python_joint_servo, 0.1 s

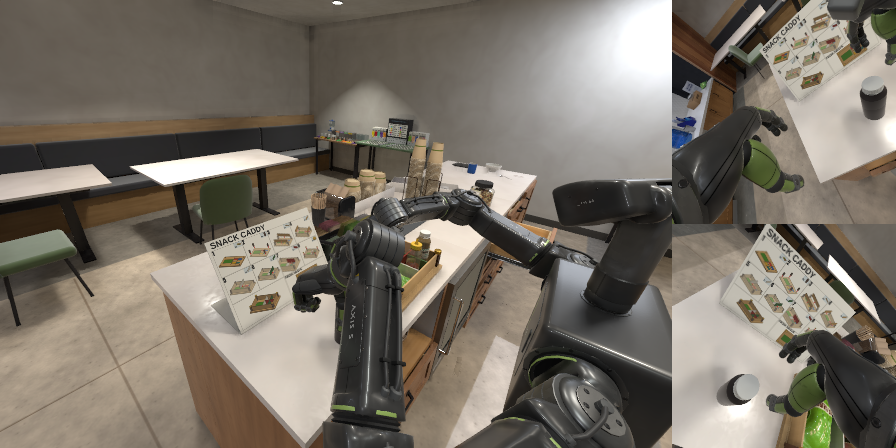R joints 108 7 -88 82 71 -87 77, 535 59 437, 0 0 -100, 100 -1 0, 59, tips 15 10 124, 24 84 125, 6 84 125, -10 41 66, -21 39 60. L joints 109 68 -70 118 85 -96 48, 423 291 502, 0 1 -100, -100 0 0, 71, tips 15 -4 125, 24 -90 125, 7 -90 125, -10 -41 66, -22 -39 59. Torso joints 441. Base. Camera 154 604 888, 56 -71 -43, -78 -63 4
right.servo_j([1.881, 0.116, -1.539, 1.435, 1.239, -1.524, 1.336])
right.gripper.move(0.059)
right.move_thumb(0.015, 0.010, 0.124)
right.move_index(0.024, 0.084, 0.125)
right.move_middle(0.006, 0.084, 0.125)
right.move_ring(-0.010, 0.041, 0.066)
right.move_little(-0.021, 0.039, 0.060)
left.servo_j([1.897, 1.186, -1.214, 2.053, 1.489, -1.683, 0.833])
left.gripper.move(0.071)
left.move_thumb(0.015, -0.004, 0.125)
left.move_index(0.024, -0.090, 0.125)
left.move_middle(0.007, -0.090, 0.125)
left.move_ring(-0.010, -0.041, 0.066)
left.move_little(-0.022, -0.039, 0.059)
torso.move(0.441)
base.move(0.000, 0.000, 0.000)

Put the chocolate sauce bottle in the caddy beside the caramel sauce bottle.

right.servo_j([1.876, 0.042, -1.570, 1.393, 1.231, -1.522, 1.399])
left.servo_j([1.895, 1.184, -1.215, 2.056, 1.488, -1.682, 0.837])
left.move_index(0.023, -0.091, 0.125)
left.move_middle(0.006, -0.090, 0.125)
left.move_ring(-0.010, -0.041, 0.065)
left.move_little(-0.021, -0.039, 0.060)
torso.move(0.442)
